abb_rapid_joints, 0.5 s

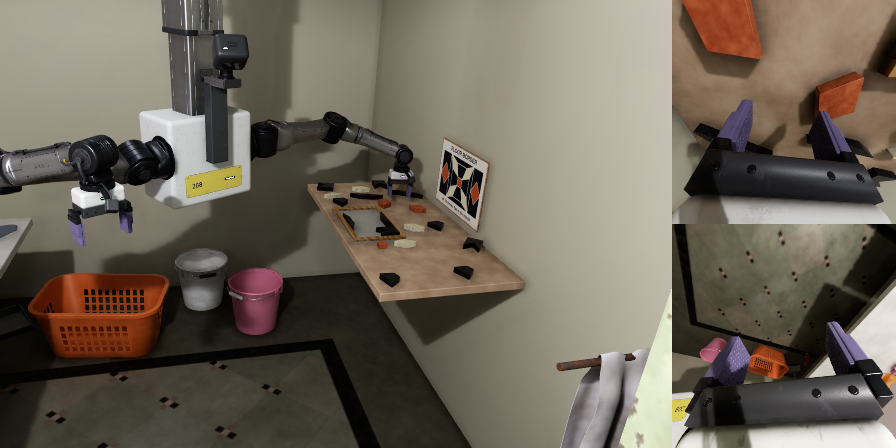R joints 154 84 -134 111 103 -106 27, 379 -492 1131, 0 0 -100, 0 -100 0, 94. L joints 85 98 -112 53 108 -69 -88, 194 861 870, 0 0 -100, -63 -78 0, 71. Torso joints 302. Base. Camera 1477 -954 1636, -62 69 -39, 73 69 6
T_ROB_R: MoveAbsJ [154.1,83.7,-134.2,111.1,102.7,-106.2,26.5], vmax, fine, tool0;
T_ROB_R: g_MoveTo 94.0;
T_ROB_L: MoveAbsJ [84.5,98.2,-112.0,52.7,108.1,-69.0,-87.9], vmax, fine, tool0;
T_ROB_L: g_MoveTo 71.5;
Set_torso [301.6];
Set_base [0.0,0.0,0.0];

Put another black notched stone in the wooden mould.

T_ROB_R: MoveAbsJ [154.1,83.8,-134.2,111.1,102.6,-106.3,26.4], vmax, fine, tool0;
T_ROB_L: MoveAbsJ [84.5,98.3,-112.1,52.9,108.1,-68.9,-87.8], vmax, fine, tool0;
Set_base [-123.4,75.9,-0.1];
